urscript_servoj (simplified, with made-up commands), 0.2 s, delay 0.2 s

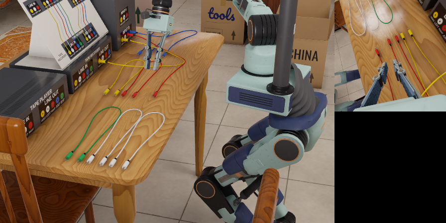R joints 57 83 105 124 -65 75 -26, 402 148 844, -3 42 -91, 100 7 0, 21. Torso joints 213. Base. Camera -494 1634 1571, 43 -77 -47, -88 -48 -1
servoj([0.9883, 1.4433, 1.8254, 2.1568, -1.1400, 1.3163, -0.4491])
rq_move(216)
set_torso([0.213])
set_base([0.000, 0.000, 0.0000])

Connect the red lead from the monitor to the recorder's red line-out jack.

servoj([0.8327, 1.4462, 1.7830, 2.2208, -1.1634, 1.2639, -0.4315])
